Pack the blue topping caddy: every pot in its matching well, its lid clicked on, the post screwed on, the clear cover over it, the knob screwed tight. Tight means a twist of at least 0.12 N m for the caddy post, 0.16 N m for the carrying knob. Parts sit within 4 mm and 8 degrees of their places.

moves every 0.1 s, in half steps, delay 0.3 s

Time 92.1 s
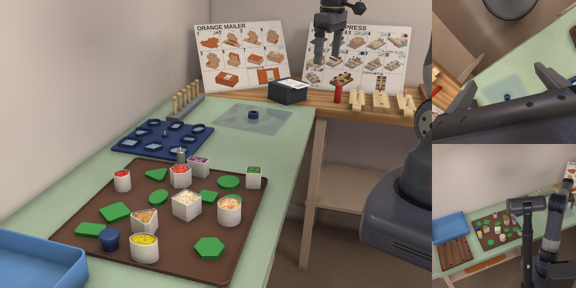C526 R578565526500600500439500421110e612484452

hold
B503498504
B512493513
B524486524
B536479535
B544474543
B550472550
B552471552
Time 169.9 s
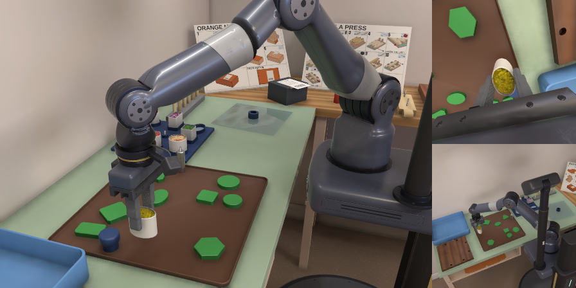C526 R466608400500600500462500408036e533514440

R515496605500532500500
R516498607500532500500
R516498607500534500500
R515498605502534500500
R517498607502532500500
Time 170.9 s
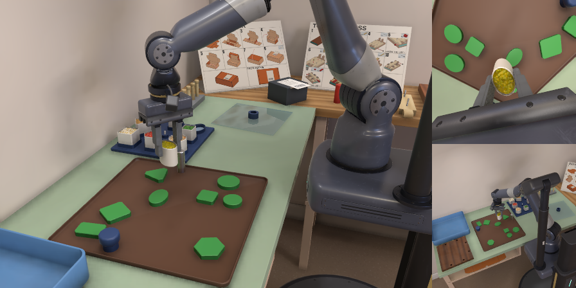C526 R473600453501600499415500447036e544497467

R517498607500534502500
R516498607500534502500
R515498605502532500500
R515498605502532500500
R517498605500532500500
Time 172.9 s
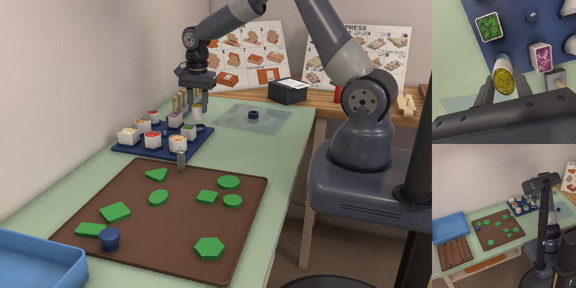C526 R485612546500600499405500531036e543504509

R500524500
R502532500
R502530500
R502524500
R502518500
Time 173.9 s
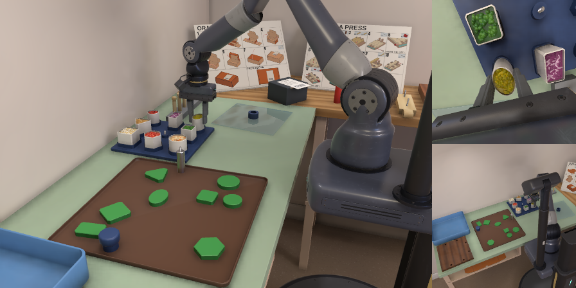C526 R485622546500600500405500531036e539508511

R502500500500500500510
hold
hold
hold
R502490500
R502474500
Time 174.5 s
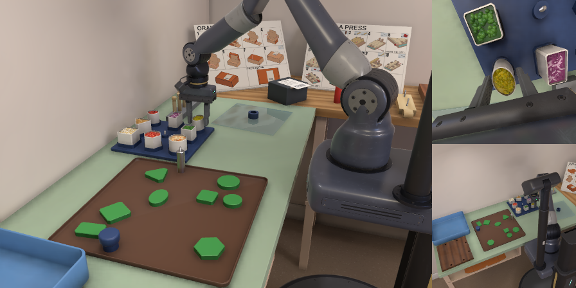C526 R485623546500600500405500531046e539509511

R501458496500498500500
R504448487500492500500
R508452466500482500500
R517464436500472500500
R523480413500466500518
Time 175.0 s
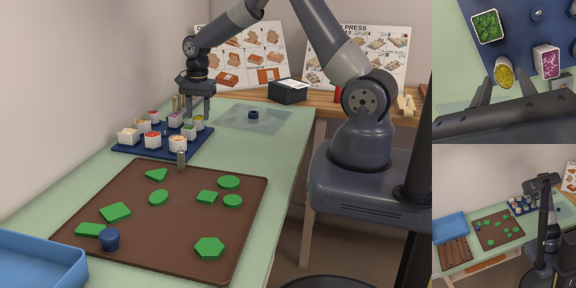C526 R485618546500600500405500531046e541507510

R527492402500464500500
R528500395500462500500
R525502394498460500500
R525500394498460500500
R528500395500462500500
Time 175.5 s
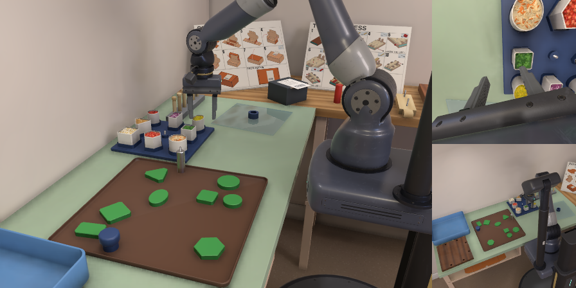C526 R490610525500600500400500501063e548497498

R528500395500462500500
R527500393498460498500
R525500394498460498500
R526502396498462500500
R527500393498462500500
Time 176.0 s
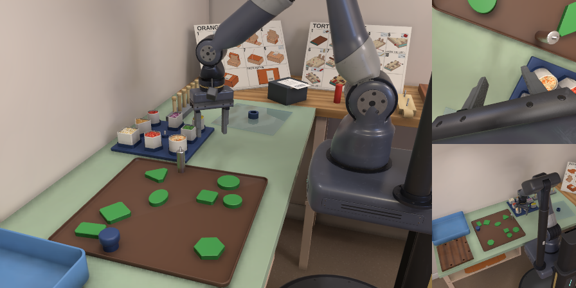C526 R498611495500600500407500464064e554491485

R525500394498460500500
R525500394498462500500
R525502394498464500500
R525512402498474498500
R521526415498488498500
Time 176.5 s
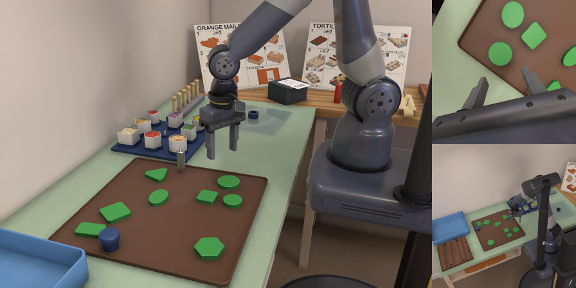C526 R505611466500600500427500432064e560488473

R514534441
R506534468
R502526491
hold
hold
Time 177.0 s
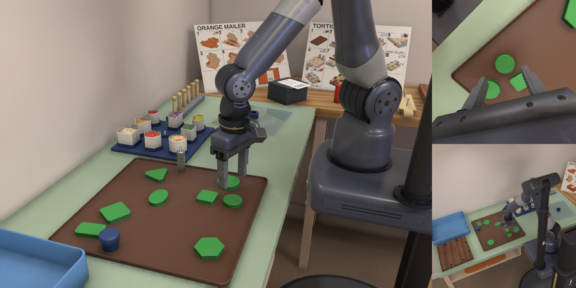C526 R510617445501600500438500421064e558490463

hold
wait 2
R498500502
hold
hold
R502498502
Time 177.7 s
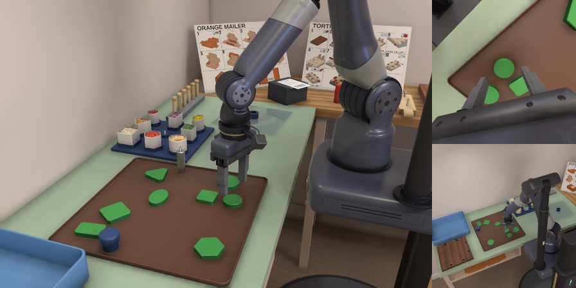C526 R510620444501600499438500422064e555491462

hold
R502500502
R500512502
R500524502
R502536502
R502542502
R502536502
R500524502
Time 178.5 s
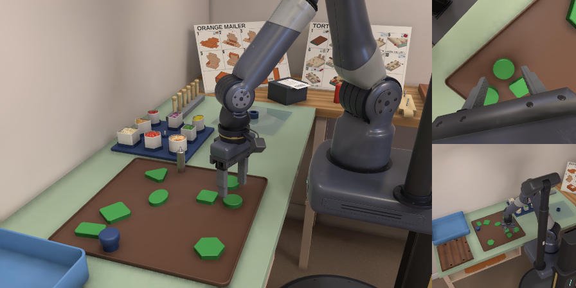C526 R510622444501600499438500422064e553493461

R500512502
hold
R502498500
R502498500500500500468
hold
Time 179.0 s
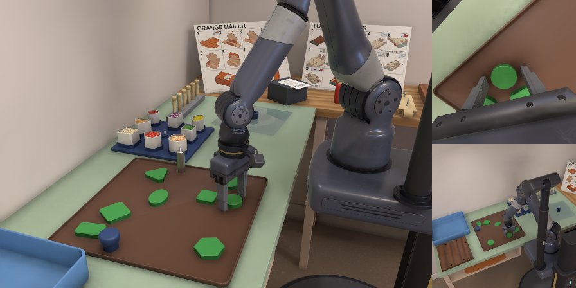C526 R510631444501600499438500422064e546497459

hold
hold
hold
hold
hold
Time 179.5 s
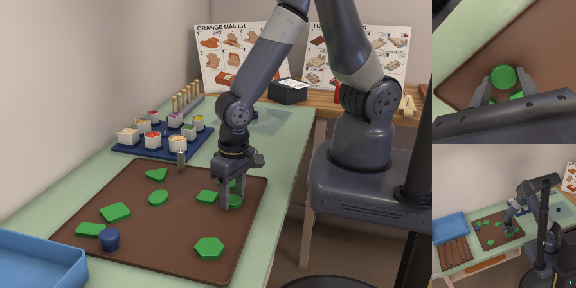C526 R510631444501600499438500422046e546497459

hold
R502484502
R500464502
R499440506
R496424511
R490416524
R479420542
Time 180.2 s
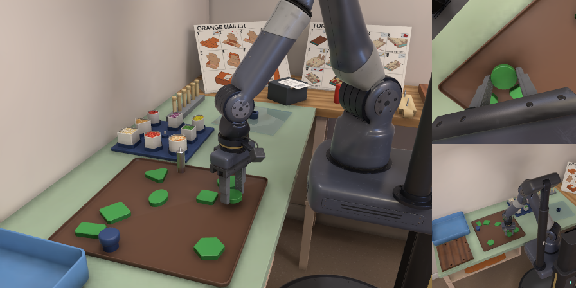C526 R510625444501600499438500422045e549495460

R469444563
R459470579
R453488590
R452496594502500502500
R450500593
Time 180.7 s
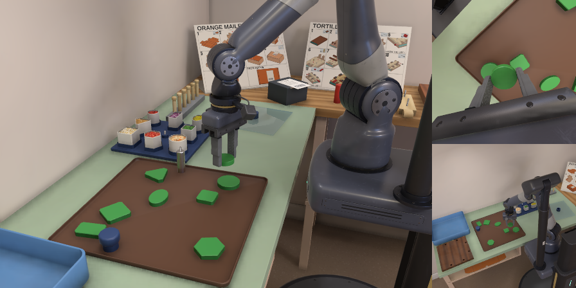C526 R504607455501600499438499422045e562488468

R450500593
R450498595
R452498594
R452500594
R452500592
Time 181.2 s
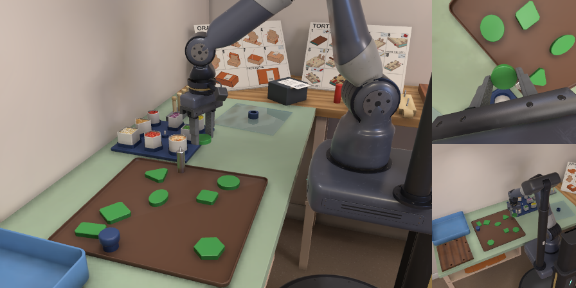C526 R490606480500600499438499422045e554491477

R450498593
R450498593
R452498594
R452498594
R452498592
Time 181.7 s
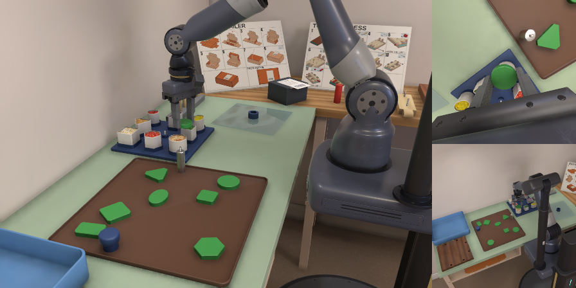C526 R476605505500600499438499422045e544497488

R451498590
R452498592
R452498594
R453498590
R453498590
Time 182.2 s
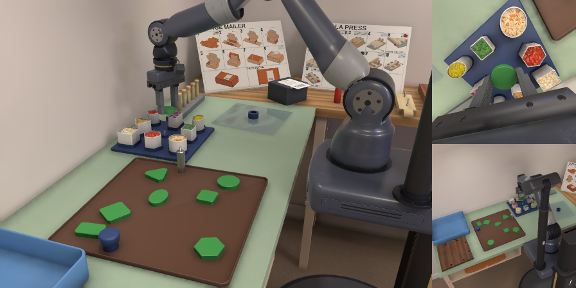C526 R462605531500600499438499422045e533509500

R458506581
R464514570
R476520545
R488520523
R497510507
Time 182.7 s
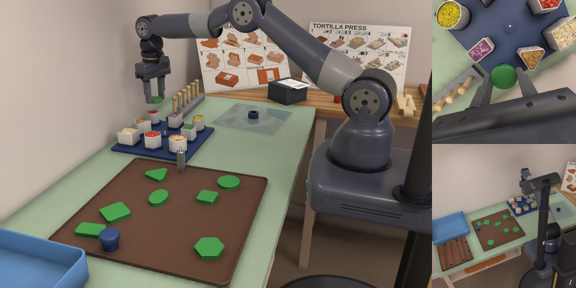C526 R449606554501600499438499422045e523530514

R500502502
hold
hold
hold
hold
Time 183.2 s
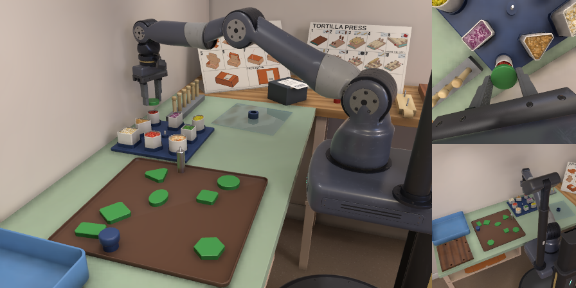C526 R446610559500600499438499422045e519541518

R502498498
R503498495
hold
R502498500
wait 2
R502514500
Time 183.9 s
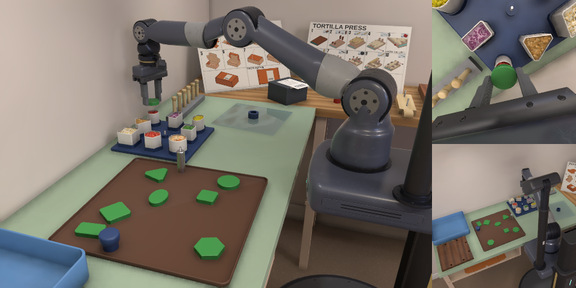C526 R446610559500600499438499422045e519540518

R502528502
R502534502
R502530500
R502526500
R502518500
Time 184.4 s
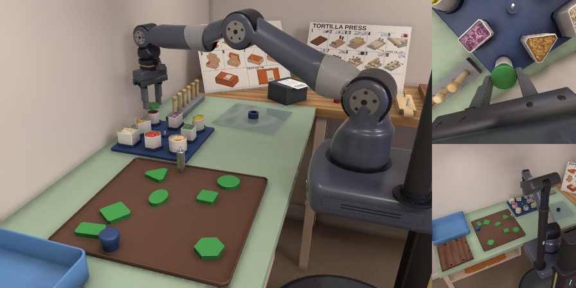C526 R446614559500600499438499422045e519542518

R502508500
hold
hold
R502504500
R502510500
R502512500
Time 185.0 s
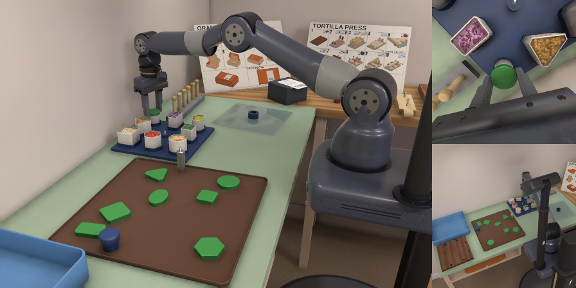C526 R446619559500600499438499422045e518544519

R502516500
hold
R502514500
R502508500
R502500500
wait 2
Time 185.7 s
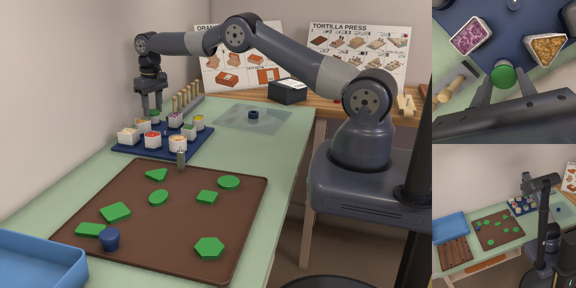C526 R446619559500600499438499422045e518544519

R502500500500500500510
hold
hold
hold
R502488500
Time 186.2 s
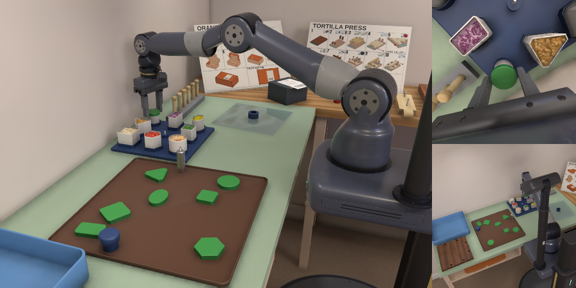C526 R446620559500600499438499422049e518544519

R502474500
R504458491500494500500
R506444479500482500500
R510446455500472500500
R513462428500466500500
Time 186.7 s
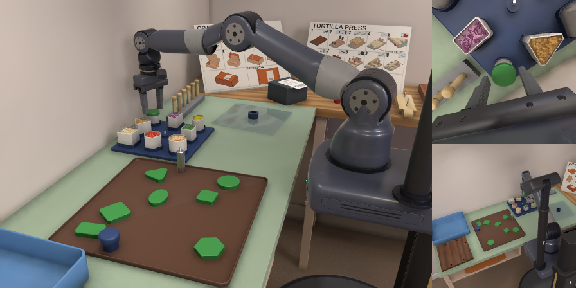C526 R446616559500600499438499421055e518543519

R516480408502464500518
R520490397500462500500
R520496397500460500500
R519498395500460500500
R519500395500460500500
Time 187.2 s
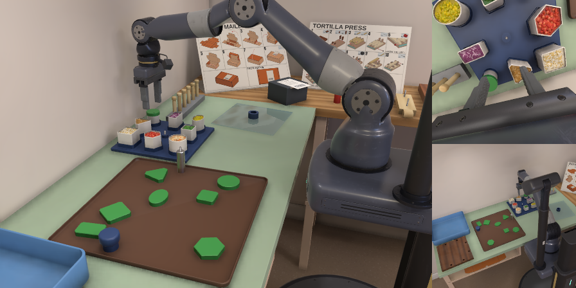C526 R449606541500600500464500407064e523526509

R519498395500460500500
R520498397498462498500
R519498395498462498500
R520498397500460500500
R519498395500460500500
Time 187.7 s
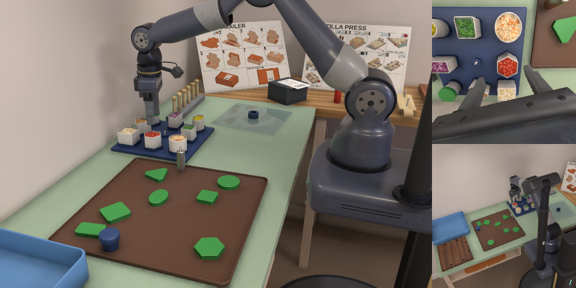C526 R454606512500600500501500400073e528512494

R520504399500466500500
R519514405498476500500
R516530420498488500500
R512550443
R508554468
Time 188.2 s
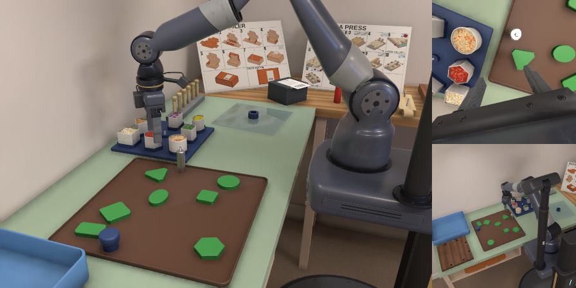C526 R460607484501600501536501407073e532506481

R504542487
R504526497
R502510502
R502500502500498500500
hold
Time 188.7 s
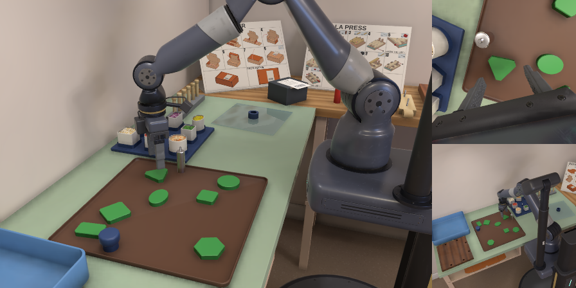C526 R462619473501600500538500408073e529508475

hold
hold
hold
R503500504
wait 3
R502510502
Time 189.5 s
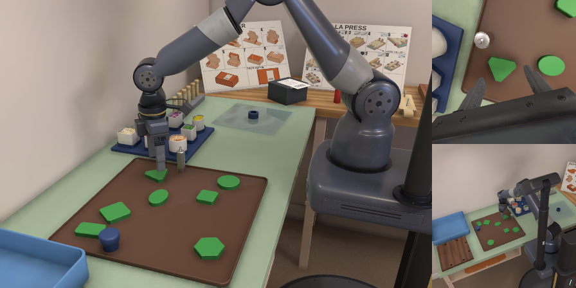C526 R462620473501600500539500408073e528509475

R502524502
R502536502
R502542500
R502534500
R502522502
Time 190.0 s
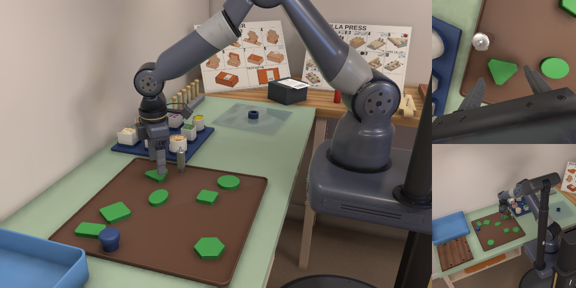C526 R462624473501600500539500408073e527510475

R502510502
hold
R502498500
R502498500500500500468
R502498502
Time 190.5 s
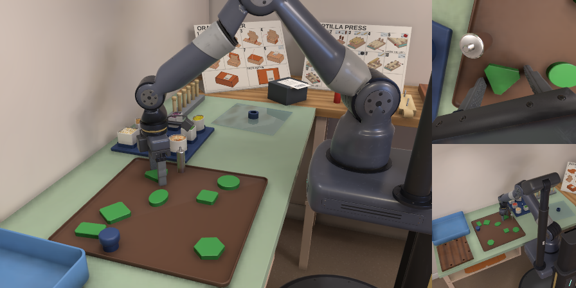C526 R462631473501600500539500408073e523514475

hold
hold
hold
hold
hold
hold
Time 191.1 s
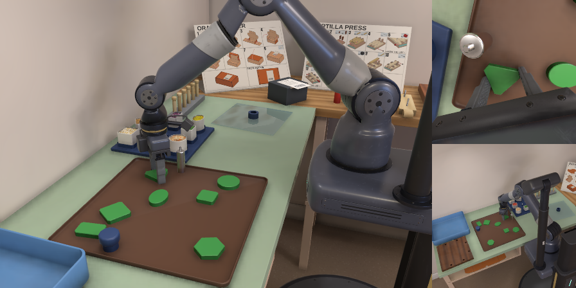C526 R462631473501600500539500408054e523514475

R502482500
R502462502500502500500
R499438508500512500500
R497424519500522500500
R489424543500528500500
R482440566500528500500
R473462586498530500500
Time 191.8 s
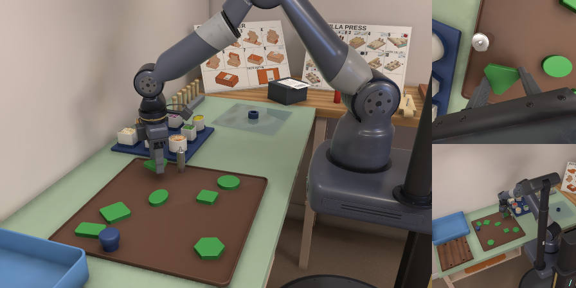C526 R462623474501600500536500407054e527511475

R469478599500532500500
R468488603500532500500
R468488601500532502500
R470488601502532502500
R470488601502532500500
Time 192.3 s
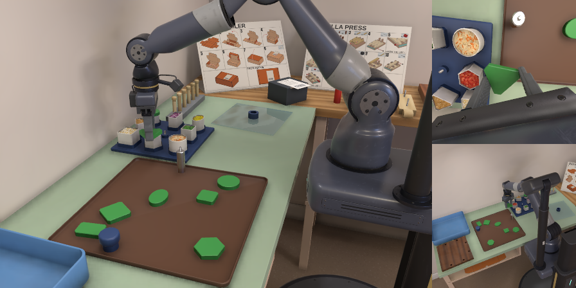C526 R454609495501600499505499400054e528509484

R468490601500532500500
R469492599500528500500
R472498593500520502500
R476504580500510502500
R485514554
